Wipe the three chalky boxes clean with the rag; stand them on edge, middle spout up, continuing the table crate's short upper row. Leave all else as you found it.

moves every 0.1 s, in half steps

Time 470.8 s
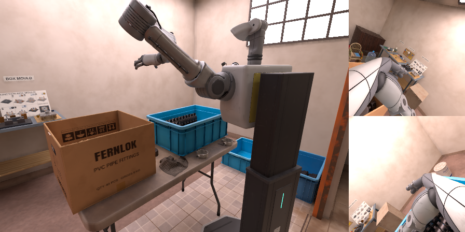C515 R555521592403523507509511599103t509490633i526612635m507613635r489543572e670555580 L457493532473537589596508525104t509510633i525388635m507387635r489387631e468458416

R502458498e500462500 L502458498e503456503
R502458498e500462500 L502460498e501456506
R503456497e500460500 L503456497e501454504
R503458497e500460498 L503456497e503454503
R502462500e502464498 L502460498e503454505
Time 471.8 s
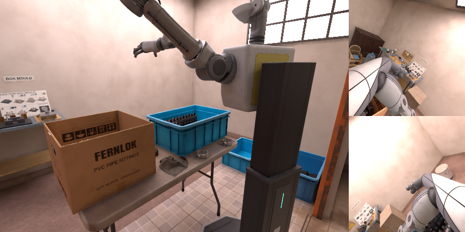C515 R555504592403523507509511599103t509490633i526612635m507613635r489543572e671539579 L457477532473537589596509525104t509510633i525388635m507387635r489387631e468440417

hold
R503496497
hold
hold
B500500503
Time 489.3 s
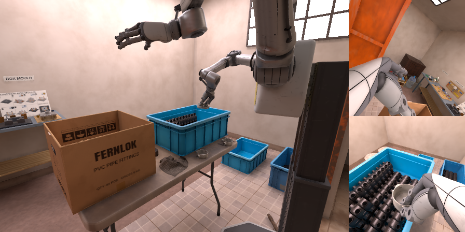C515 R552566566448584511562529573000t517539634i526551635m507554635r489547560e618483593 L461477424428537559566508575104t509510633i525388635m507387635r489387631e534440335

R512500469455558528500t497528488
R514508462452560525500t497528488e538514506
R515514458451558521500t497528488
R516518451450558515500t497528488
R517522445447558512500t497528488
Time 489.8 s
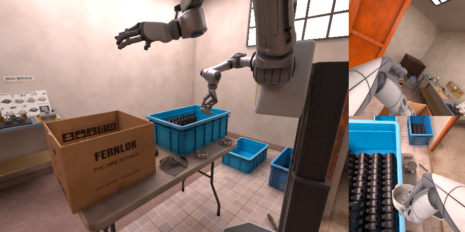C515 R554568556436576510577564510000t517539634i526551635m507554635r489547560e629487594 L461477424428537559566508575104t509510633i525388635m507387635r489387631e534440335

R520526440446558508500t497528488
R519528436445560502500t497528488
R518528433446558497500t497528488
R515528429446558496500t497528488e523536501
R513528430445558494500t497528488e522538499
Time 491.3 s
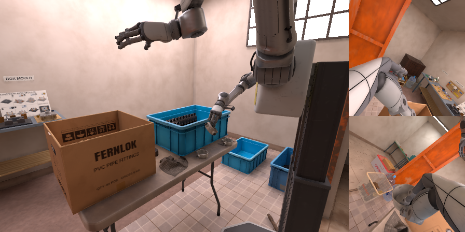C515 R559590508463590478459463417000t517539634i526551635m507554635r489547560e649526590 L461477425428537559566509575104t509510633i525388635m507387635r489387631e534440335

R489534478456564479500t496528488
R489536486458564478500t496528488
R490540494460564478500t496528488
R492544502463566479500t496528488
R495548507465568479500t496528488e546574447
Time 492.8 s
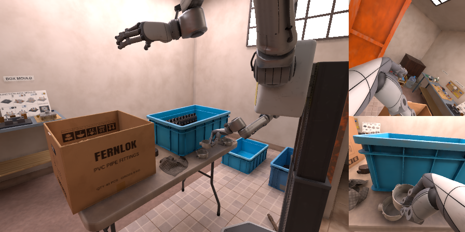C515 R565630529454587483464499593000t517539634i526551635m507554635r489547560e678574546 L461477424428537559566508575104t509510633i525388635m507387635r489387631e534440335

R559528565499580486500t495528488e503542421
R555530555501570487500t495528488e495538431
R538542535502546491500t495528488e489528451
R520548518503522495500t495528488
R508544507503508497500t495528488
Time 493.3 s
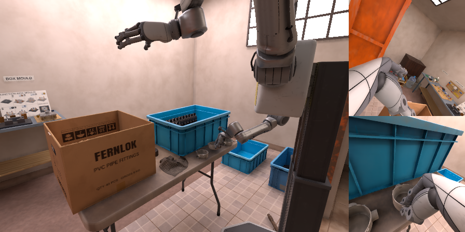C515 R576641543459591505514501599000t517539634i526551635m507554635r489547560e678582532 L461477424428537559566508575104t509510633i525388635m507387635r489387631e534440335

R504532499t495528488
R502514498t494528488i498494498
Rt494528488
Rt494528488
Rt494528488
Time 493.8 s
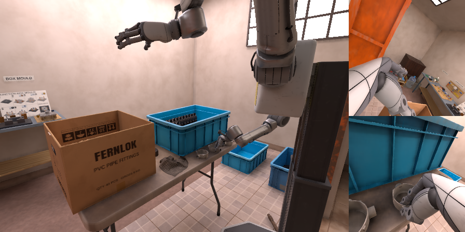C515 R577645543459591507515500599000t517539634i526552635m507555635r489547560e677583530 L461477424428537559566508575104t509510633i525388635m507387635r489387631e534440335

Rt496517494i499496499m499493496
Rt499503499i500499500m500499499
Rt500499500i500501500m500501500
hold
Rt500500499m500501500
Rt500500499i500503501
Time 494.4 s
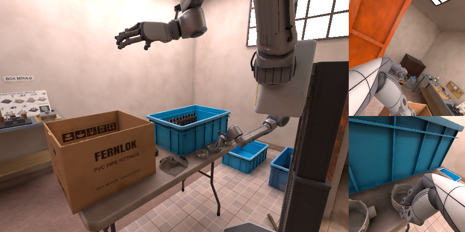C515 R577645543460591506515500599002t516535634i525550634m507557635r489547560e677583530 L461477424428537559566508575104t509510633i525388635m507387635r489387631e534440335

Rt500498499i501507501m500504499
Rt499494500i501514502m500510500r500498504
Rt498491500i501522499m500512500r500499505
Rt498490501i501519500m500513501r500499506
Rt498490500i500515499m500512500r500499506
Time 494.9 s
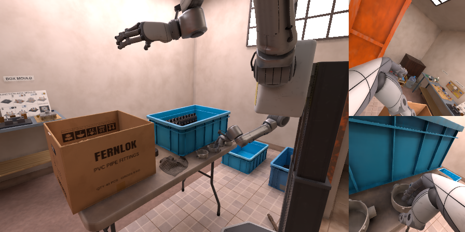C515 R577645543460591506515500599030t514525634i526572635m507571635r489546566e677583530 L461477424428537559566508575104t509510633i525388635m507387635r489387631e534440335

Rt498490500i500511500m500511500
Rt498490500i499510500m500511500r500498504
Rt498489500i500511500m500511500
Rt498489500i500511500m500511500
Rt498489500i500511500m500511500
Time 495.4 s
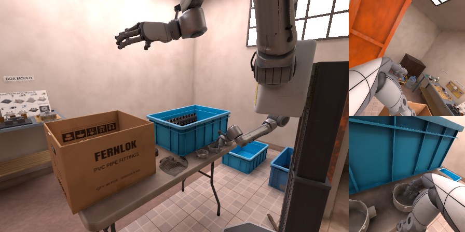C515 R577645543460591506515500599064t512509634i526589635m507589635r489543571e677583530 L461477424428537559566508575104t509510633i525388635m507387635r489387631e534440335

Rt498489500i500511500m500511500
Rt498489500i500511500m500511500
Rt498490500i500510500m500511500
Rt499494500
Rt500499499
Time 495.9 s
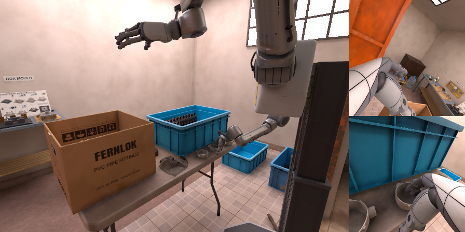C515 R577645543460591506515500599094t509494634i526604635m507604635r489543571e677583530 L461477424428537559566508575104t509510633i525388635m507387635r489387631e534440335

Rt500502500
Rt500502500
Rt500502500
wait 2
R502494500
R502480502
R502470502e502496510
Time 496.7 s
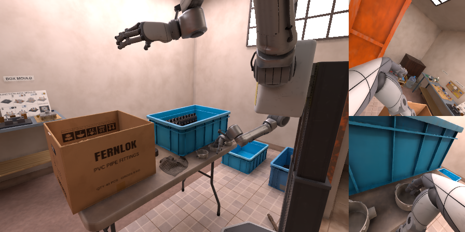C515 R577643543460591506515500599091t510497634i526604635m507605635r489543571e678582530 L461477424428537559566508575104t509510633i525388635m507387635r489387631e534440335

R502466500e500496510
R500464500e501498506
R500460500e501498504
R495454497499494504500e507492513
R477452489498478517500e517478529
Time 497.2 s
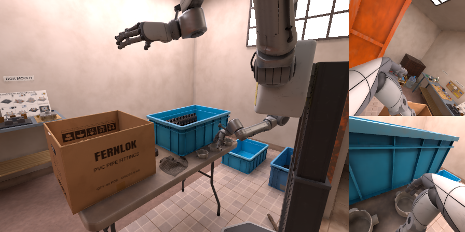C515 R576633542458591505513500599091t510497634i526604635m507605635r489543571e679581533 L461477424428537559566508575104t509510633i525388635m507387635r489387631e534440335

R453458473492462528500e518470543
R428478450480452531500e498476548
R411494429471448527500e471484553
R404496419462446521500e448486563
R403492413460444513500e427488567
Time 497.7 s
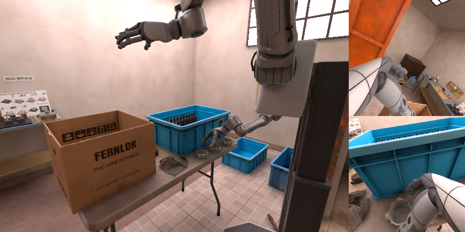C515 R555627526444576466469519593091t510497634i526604635m507605635r489543571e674576546 L461477424428537559566509575104t509510633i525388635m507387635r489387631e534440335

R404486408466448505500e401492563
R402482409480456500500e376498552
R396480410499464494500e353506530
R390484418518472488500e331514504
R383490432537482484500e314514475
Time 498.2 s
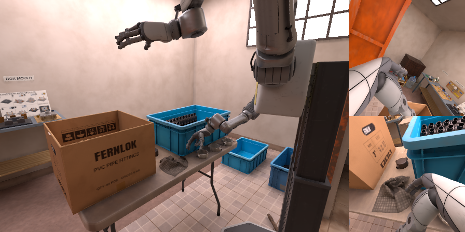C515 R527623501465573441438529573091t510497634i526604635m507605635r489543571e638577555 L461477425428537559566509575104t509510633i525388635m507387635r489387631e534440335

R386498449551490483500e316506452
R399504467554496484500e336494442
R418508481548500487500e366488441
R447506491539502489500e405488451
R472504496527502492500
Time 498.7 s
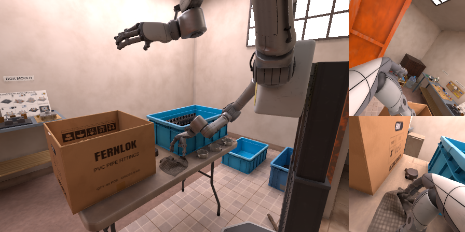C515 R503626494479595478438504578091t510497634i526604635m507605635r489543571e599576541 L461477424428537559566508575104t509510633i525388635m507387635r489387631e534440335

R489500498
R500498502504500499500
R502498502
hold
R499504504
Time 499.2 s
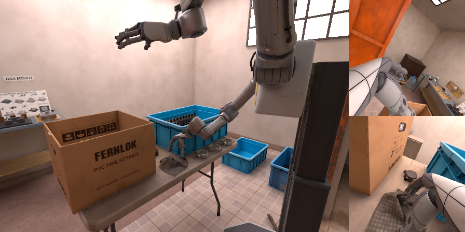C515 R501626494480597484438501578091t510497634i526604635m507605635r489543571e596576539 L461477424428537559566508575104t509510633i525388635m507387635r489387631e535440335

R489516517
R479532527500500502500
R470546533
R472554533e489496494
R484554522e492498492
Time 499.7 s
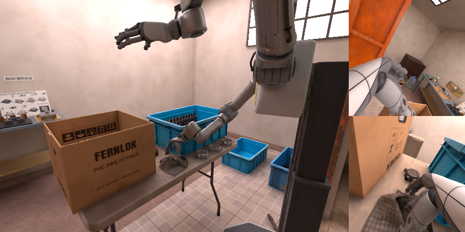C515 R495636501480597484438500578091t510497634i526604635m507605635r489543571e594575538 L461477424428537559566508575104t509510633i525388635m507387635r489387631e535440335

R494552511e499506486
R501546504e500508484
R504534499
R504516501
R502504502
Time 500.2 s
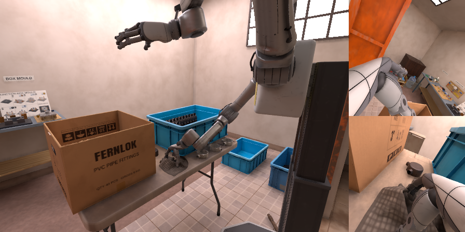C515 R494647502480597484438500578091t510497634i526604635m507605635r489543571e594577535 L461477424428537559566508575104t509510633i525388635m507387635r489387631e535440335

hold
hold
Rt500502500i500497500m500497500
Rt501504500i500495500m500495500
R502496502i500495500m500495500
Rt501504500i500495500m500495500
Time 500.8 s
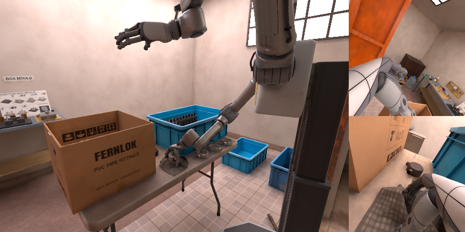C515 R494647502480597484438500578082t510501634i526599635m507600635r489543571e594577535 L461477424428537559566508575104t509510633i525388635m507387635r489387631e534440335

Rt501504500i500495500m500495500
Rt501504500i500495500m500495500
Rt501504500i500495500m500495500
Rt501504500i500495500m500495500
Rt501504500i500495500m500495500
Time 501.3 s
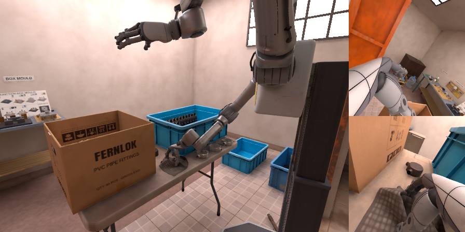C515 R494647502480597484438500578068t511507634i526591635m507592635r489543571e594577535 L461477424428537559566508575104t509510633i525388635m507387635r489387631e535440335

Rt501504500i500495500m500495500
Rt501504500i500495500m500495500
Rt501505500i500495500m500495500
Rt501505500i500495500m500495500
Rt501505500i500495500m500495500
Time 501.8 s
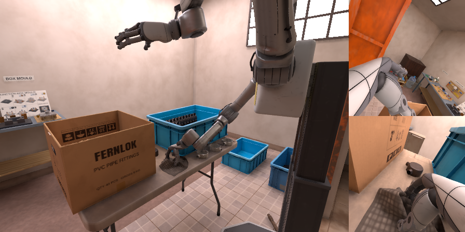C515 R494647502480597484438500578054t513514634i526584635m507584635r489543571e594577535 L461477424428537559566508575104t509510633i525388635m507387635r489387631e534440335

Rt501504500i500495500m500495500
Rt501504500i500495500m500495500
Rt501504500i500495500m500495500
Rt501504500i500495500m500495500
Rt501504500i500495500m500495500
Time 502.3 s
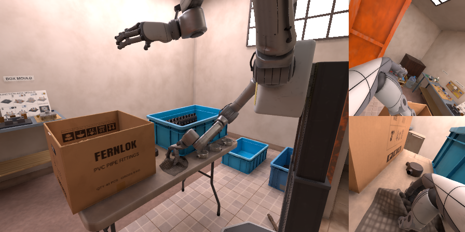C515 R494647502480597484438500578040t514520634i526576635m507577635r489543571e594577535 L461477424428537559566508575104t509510633i525388635m507387635r489387631e534440335

R504500499t501504500i500495500m500495500
Rt501504500i500495500m500495500
Rt501504500i500495500m500495500
R502500502t501504500i500495500m500495500
Rt501504500i500495500m500495500
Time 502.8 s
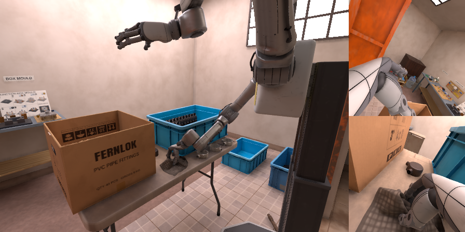C515 R494647502480597484438500578027t514526634i526568636m507569635r489543571e594577535 L461477424428537559566508575104t509510633i525388635m507387635r489387631e534440335

R502500500t501504500i500495500m500495500
Rt501504500i500494500m500495500
R502500500t501504500i500494500m500495500
Rt501504500i500494500m500495500
R502500502t501505501i500494500m500495500
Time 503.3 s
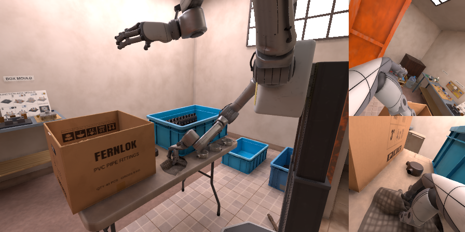C515 R494648502480597484438500578013t515531634i526560636m507562636r489543571e594577534 L461477424428537559566508575104t509510633i525388635m507387635r489387631e534440335

R502500502i500494500m500495500
Rt501505500i500493499m500494500
R502500500t501508500i500493499m500494500
Rm500494500
R502496500t501509499i499497499m500494499
